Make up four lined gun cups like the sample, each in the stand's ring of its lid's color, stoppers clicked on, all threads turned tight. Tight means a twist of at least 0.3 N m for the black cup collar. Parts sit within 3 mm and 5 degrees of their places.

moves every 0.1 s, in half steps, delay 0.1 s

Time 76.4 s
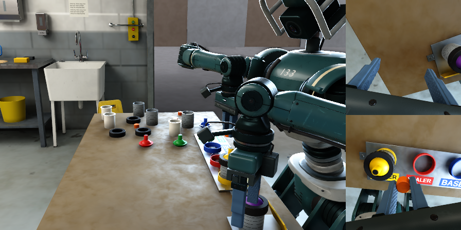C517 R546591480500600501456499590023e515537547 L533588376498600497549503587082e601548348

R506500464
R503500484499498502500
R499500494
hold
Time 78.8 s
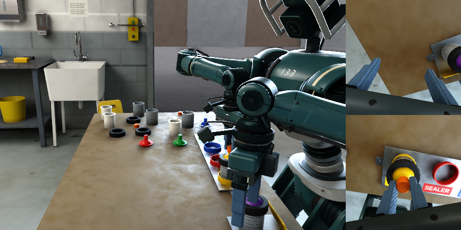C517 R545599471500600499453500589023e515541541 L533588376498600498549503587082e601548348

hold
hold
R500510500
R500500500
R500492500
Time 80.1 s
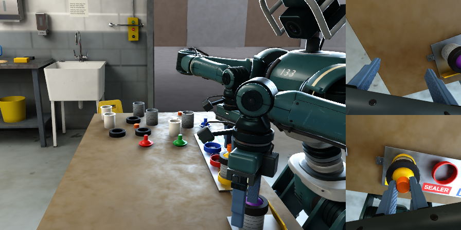C517 R544598471500600500454500589024e515540541 L533588376498600498549503587082e601548348

R500502500500500500500
hold
R500498500 L499500502501500498491
R500488500 L500500513503502497500
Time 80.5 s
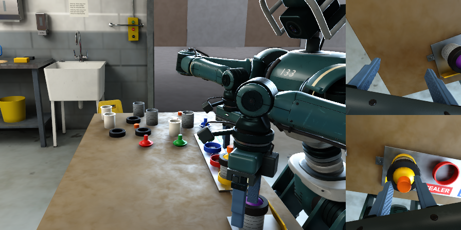C517 R545599471500600500453500589039e515541541 L533588376498600498549503587081e601548348

R499476504 L499500530505506497500
R496466517500498500500 L497498557504512498500
R492462535500496500500 L496496581502516501500
R485474565500496500500 L494494599502518501500
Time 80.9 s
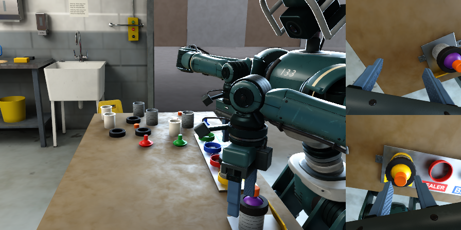C517 R544593473500600500453501588039e515539543 L532588385500600500555500584073e596549348

R478488590500496500500 L495494604502520501500
R476496602500494500500 L494494609502522501500
R477500605501494498500 L494494609503522503500
R475500603501494498500e551508618 L494494609503522503500e405480534
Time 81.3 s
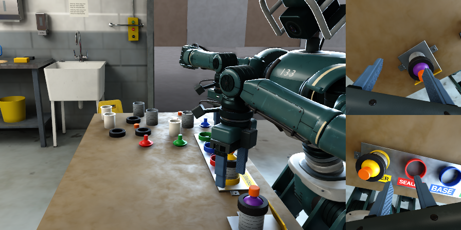C517 R539590493500600499449501586039e519539564 L531587409499600501567500574073e579551351

R475500603 L494496609502522501500
R477498605502496501500 L496496610502522501500
R477498605502494501500 L496498610504522501500
R476500602500494500500 L494500609504522501500
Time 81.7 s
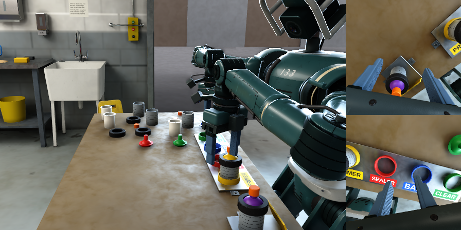C517 R534589516500600499446501584039e532541589 L530586433498600503579500562073e557548361

R475500603500496500500 L494506609503524503500
R475498603503496500500 L493510610503524503500e422494589
R475498603503494500500 L494514609503522500500
R476498602500494500500 L494518606503522500500
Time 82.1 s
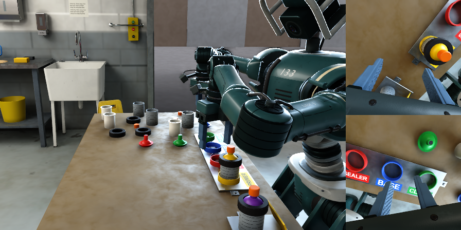C517 R528589539501600500443501582039e554545608 L528587457498600505589500547073e537548380

R475498603500494500500 L495522607504522501500
R475498603502494501500 L495522607504522501500
R475498601502494501500 L495524607504522501500
R478498593500496500500 L497524606503522503500
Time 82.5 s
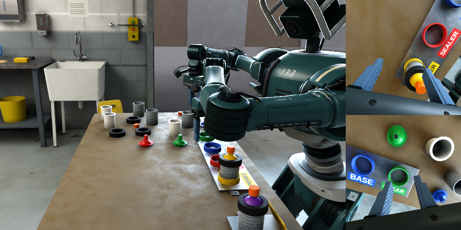C517 R523589563500600500439501580039e573548615 L527592481499600507595499531073e526549401

R481500583500496500500 L495524604502522501500
R485500560 L494526606503522500500
R488498537502498501500 L494524606504522501500
R495498516 L494522599504520501500
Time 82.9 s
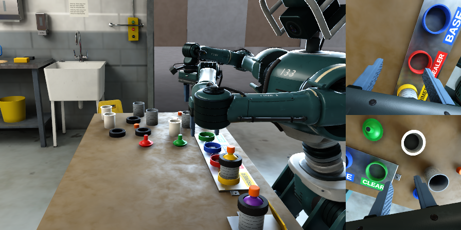C517 R519589579501600499437501578039e583548617 L526598505499600508599499514073e522551424

L496520587503518500500
L496514562503514500500
L495508537502508501500
L497504516
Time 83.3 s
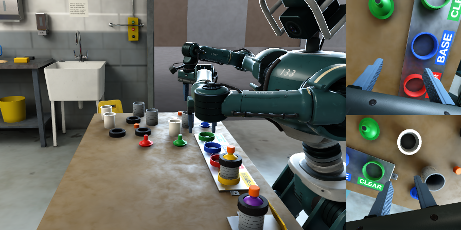C517 R519589580500600500437500578039e583548617 L525602522500600509600499502073e524553442

L499502504
hold
hold
B500499500
B500496500
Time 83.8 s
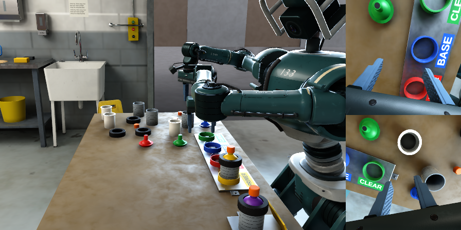C517 R519589580500600500437500578039e583548617 L525602523500600509600500502073e524553444

B500493500
B500489500
B500485500
B500481500
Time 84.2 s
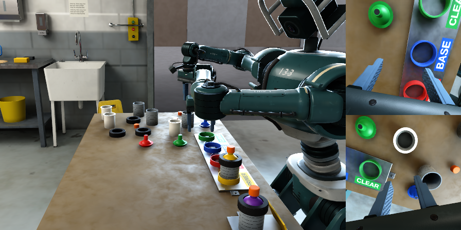C517 R518588584500600500437500578039e583548620 L525602526500600510600500502073e524553446

B500478500
B500475500
B500472500
B500470500
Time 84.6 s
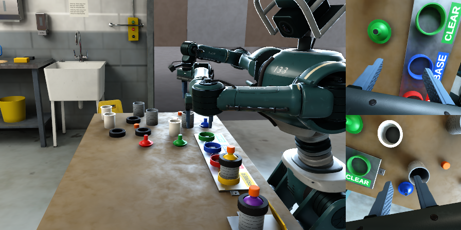C517 R518588594500600500437500578039e582548629 L524602537500600510600500502073e523553456

B500468500
B500466500
B501464500
B501463500
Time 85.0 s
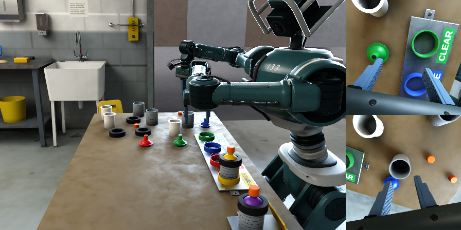C517 R516588610500600500437500578039e581548648 L523602553500600510600500502073e522553474

B500463500
B500462500
B500462500
B500463500
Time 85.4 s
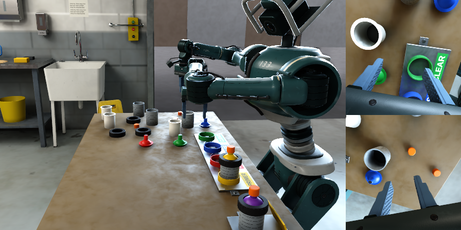C517 R515588625500600500437500578039e580548660 L521602568500600510600500502073e521553487

B500464500
B500465500
B501467500
B501469500
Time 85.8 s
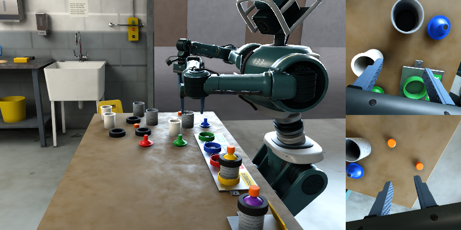C517 R514589641500600500437500578039e579548676 L520602584500600509600500502073e520553503

B500471500
B500473500
B500476500
B500480500
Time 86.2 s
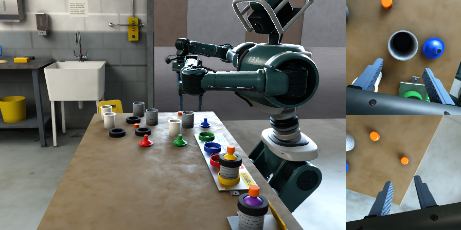C517 R513589655500600500437500578039e578548692 L519602598500600509600500502073e519553519

B500483500
B500487500
B500490500
B500494500
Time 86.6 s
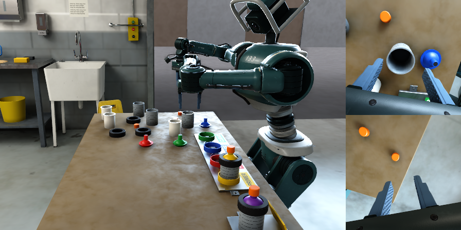C517 R513589661500600500437500578039e577548697 L519602604500600509600500502073e518553524

hold
hold
hold
hold
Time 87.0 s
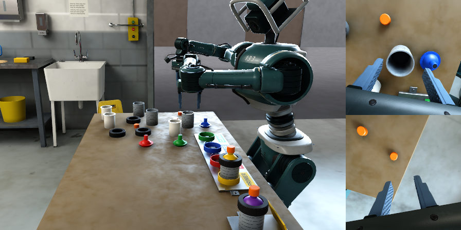C517 R513588662500600500437500578039e577548699 L519602604500600510600500502073e518553525

hold
L497512500
L493526499
L493542499
L494550501502500501500
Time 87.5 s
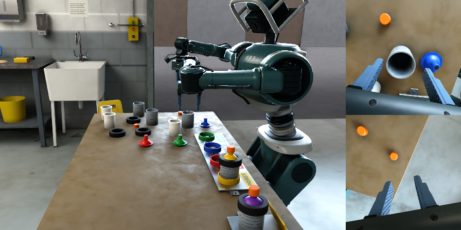C517 R513589662500600500437500578039e577548699 L518605604500600510600500502073e518554525

L499544502
L500532500
L500516500
L500504500
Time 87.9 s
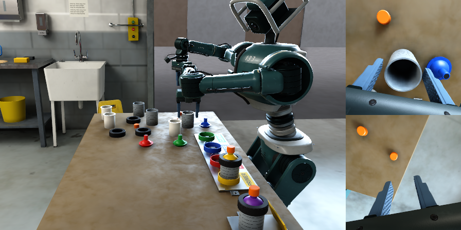C517 R512589662500600500437500578039e577548699 L517614605500599510600500502073e518559525

hold
L500500500500500500460
L500500500500500500460
L500500500500500500460
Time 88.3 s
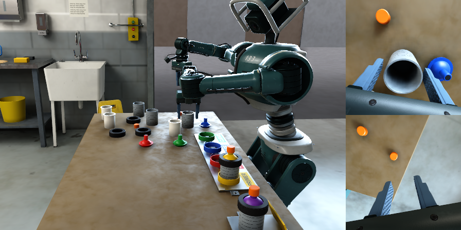C517 R513589662500600500437500578039e577548699 L517615604500599510600500502063e519559525

L500500500500500500460
L500500500500500500490
L500500500500500500490
L500500500500500500490
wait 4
R491502492499500502530 L500488500
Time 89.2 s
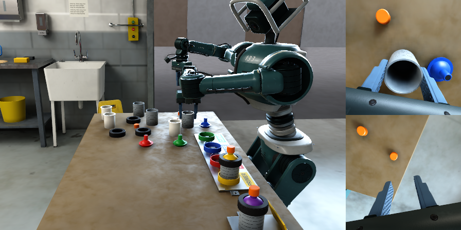C517 R512589662500600500437500578039e577548699 L517615604500599510600500502056e519559525

R477504484499498502500 L501476496501502498500
R457508470497498503500 L504470480501512498500
R437512457496496505500 L507470457500520500500
R425516447495496506500 L513470430500522500500
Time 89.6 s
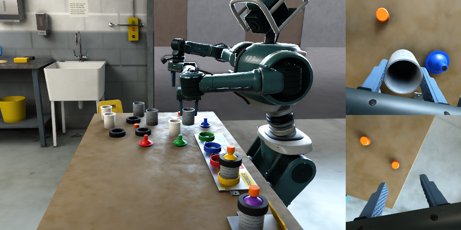C517 R505590657498600498436500577064e572548698 L518610601501599511600500496056e518557522

R419516442495496506500 L516474410500520500500
R416516439495496506500 L518480401500520500500
R416516439494494508500 L520484400498520499500
R414516441494494508500 L520486400498520499500
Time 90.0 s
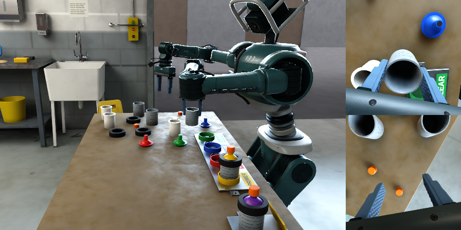C517 R485594642494600493433501574069e549550690 L522604579502599511598500478056e517555499

R414516441494496508500e426500455 L518486399498522499500
R414516438494496508500 L519488397498524499500
R413514439494494508500 L519490397498524499500
R414516441494494508500 L519494397498522499500
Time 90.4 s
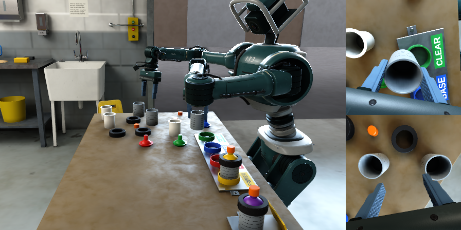C517 R468597630490599489431501572069e537551682 L526601560504599510593500464056e520554483

R414516441494496508500 L518498399500522500500
R416516439494496508500 L520500400500524500500
R414516438494496508500 L521502398498524499500
R414516441494496508500 L520506400498522499500
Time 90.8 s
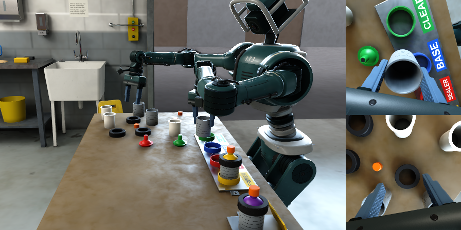C517 R450601617486598484428501569069e523553668 L531601537505599510585501448056e532555461

R414516441494494508500 L518508399498522499500
R420514446495494506500 L518506399497524500500e599488426
R430512453495496506500 L518506401497524500500
R450508467 L519506410498520499500
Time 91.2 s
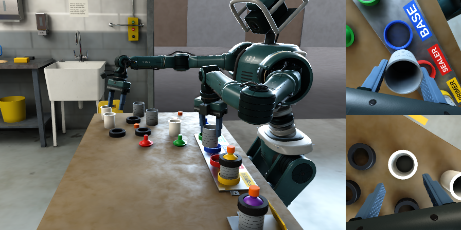C517 R432604604483596480425501566069e512554647 L535602515507599508575500433056e552554442

R470504480497500503500 L516506423498518499500
R484500492 L511504445500514500500
L507502467500508500500
L503500484
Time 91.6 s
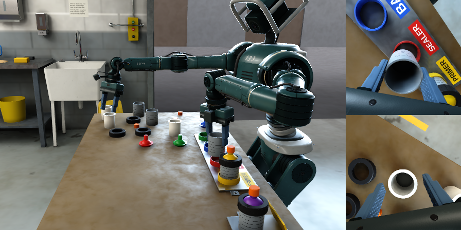C517 R426605600481596478425501566069e509554633 L538603500508599507566500425056e572553433

hold
hold
hold
R503508500 L508502506500500500508
R507516498502498501500 L516504513
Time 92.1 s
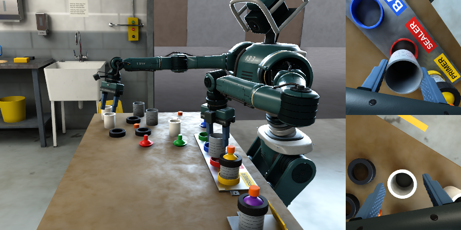C517 R426605600481596478425500566069e509554634 L539603499508599507566500425056e574552432

R507518498 L514510514
R503518500499500502497 L511518512
R501512498499500502496 L506528505
R501504498500500500500 L502532501
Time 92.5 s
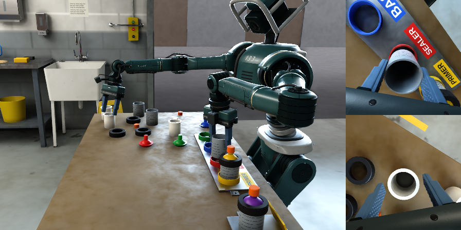C517 R427610600480596478424500566065e510556636 L541607501508599507566500425057e573554433

R500498500500500500497 L500530500500500500508
L500524500500500500516
R500500500500500500497 L500514500
hold
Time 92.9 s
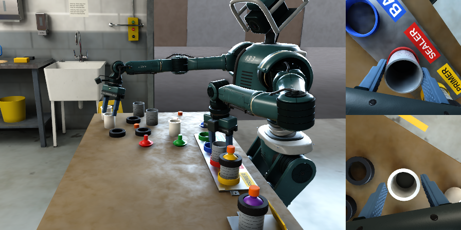C517 R427609600480596478424499565062e510556636 L542612501508599507566499425065e573555433

R500500500500500500497
hold
hold
R500488500501500498497 L500488500
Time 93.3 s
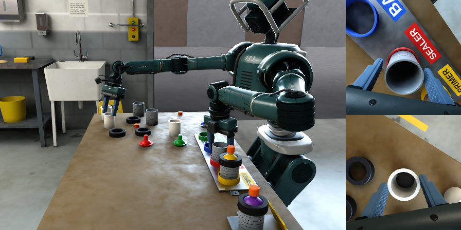C517 R427609600480596478424499565057e510556636 L542613501508599507566499425073e573556433

R504476498500498497500 L498472499502500501500
R518470484498492499500 L498452493
R536470472500488500500 L495434483
R557472456500488500500 L487428459
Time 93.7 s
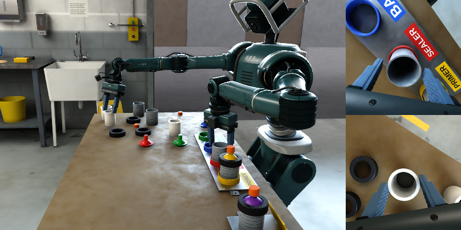C517 R429605598482596477423500563056e510555637 L541607501508599508566501425073e574554432

R572476443500488500500 L479432434498500499500
R580480436500488500500 L473440419
R581484435500488500500 L471452412
R583486436501486498500 L469470408
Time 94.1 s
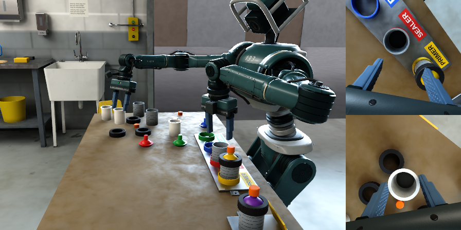C517 R444600586483596476417500556056e512554647 L537592488508599508566501425073e583549430

R583486436501486498500 L469486405
R581486435498486499500 L469498408
R581486435498486499500 L472504418
R581486435500486500500 L480506440
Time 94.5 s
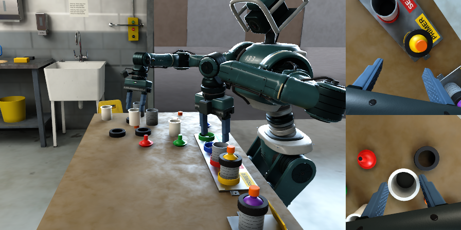C517 R462597572486596474412500547056e513553648 L531587467508599508566501425073e591549430

R583486433500486500500 L488506464
R581486435500486497500 L495506483
R579486435500486497500
R581486435500486500500
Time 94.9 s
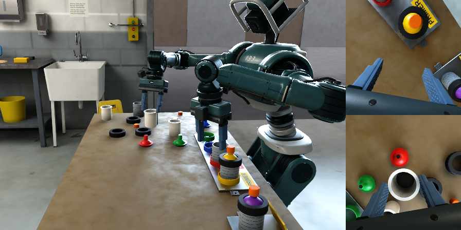C517 R480594557489596473407500538056e511552643 L528588458508599507566501425073e592549430

R581486435500486500500
R581486435500486500500
R581486435500484500500
R580486436498484499500
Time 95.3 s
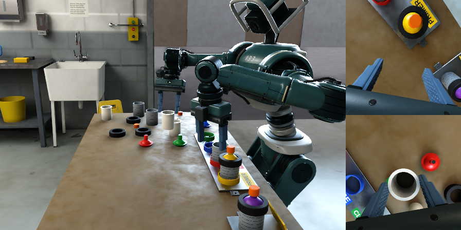C517 R498591543492596472404500527056e509550633 L528588458508599507566500425073e592549430

R581486435498486499500
R581486435500486500500
R580486436500486500500
R580484436498486499500
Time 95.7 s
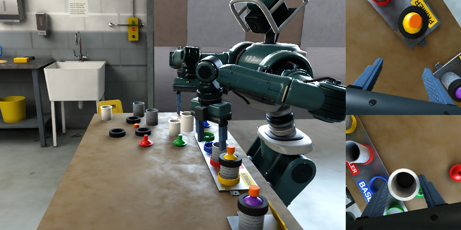C517 R517588528495596472401500516056e508547618 L528588458508599507566500425073e592549430

R580484436498486499500
R574488441500488500500
R566490448500490500500
R546492463500492500500
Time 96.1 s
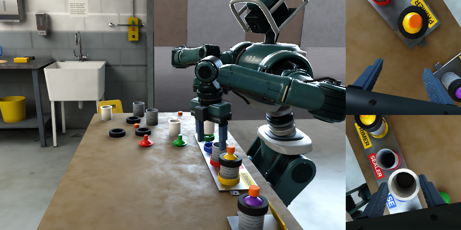C517 R534585514498596471400500506056e511544601 L528588458508599507566500425073e592549430

R528494479500494500500
R512498492
R503500497
R500500500498500499500
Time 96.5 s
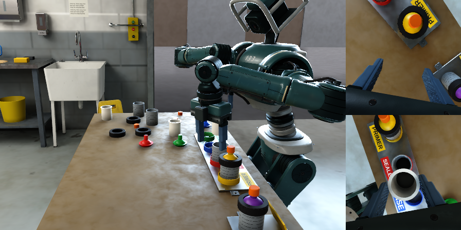C517 R541583509499596471400500502056e513542594 L528588458508599507566500425073e592549430

R500500500
R500500497
R500502487
R501506473
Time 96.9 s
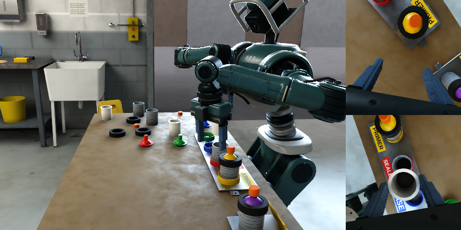C517 R541583508500596471400500502056e513543594 L528588458508599507566500425073e592549430

R502512463
R503518461
R502524476
R500530490
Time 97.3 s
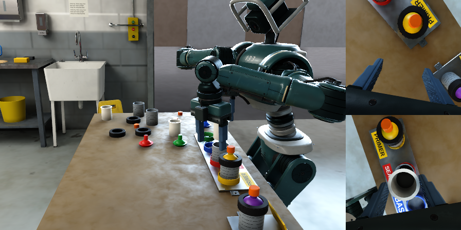C517 R542586501500596471400500502056e516543588 L528588458508599507566500425073e592549430

R500540497
R500548500
R500552500
R500552500
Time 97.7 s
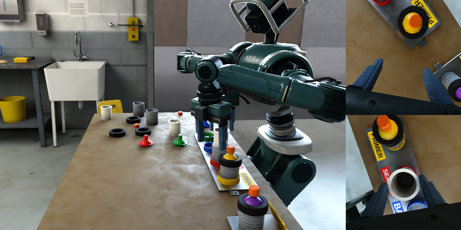C517 R542595500500596471400500501056e516548587 L528588458508599507566500425073e592549430

R500544500
R500532500500500500513
R500518500
hold
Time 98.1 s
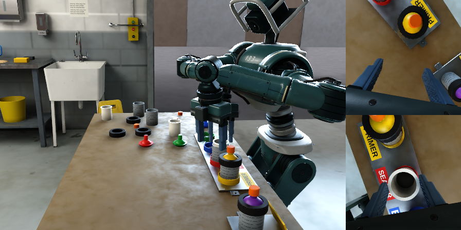C517 R542604500500596471400500501058e516552587 L528588458508599507566500425073e592549430

hold
hold
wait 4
R500500497
hold
